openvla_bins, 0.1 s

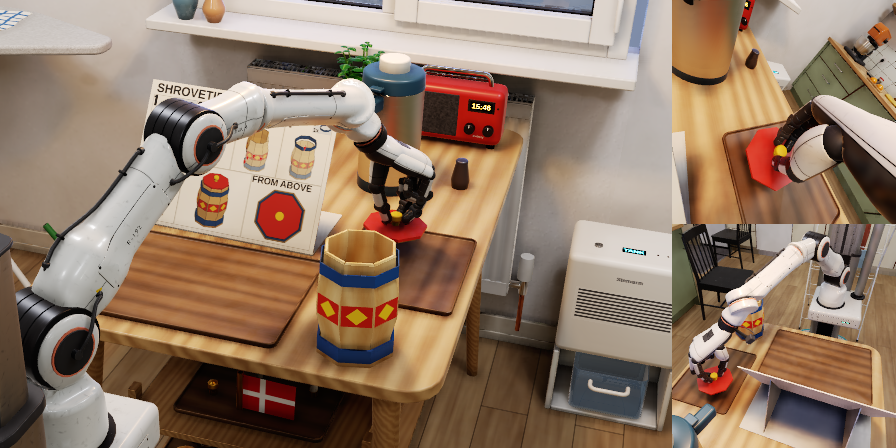R 122 -21 2046, -4 88 48, 90 -18 39, 16, tips 22 46 177, 34 83 178, 9 83 178, -14 58 81, -31 58 73. Base. Camera 1772, 4 -88 -47

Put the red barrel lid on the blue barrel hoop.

126 122 112 127 137 134 2 128 129 128 128 128 128 128 127 128 128 128 128 128 128 128 128 128 128
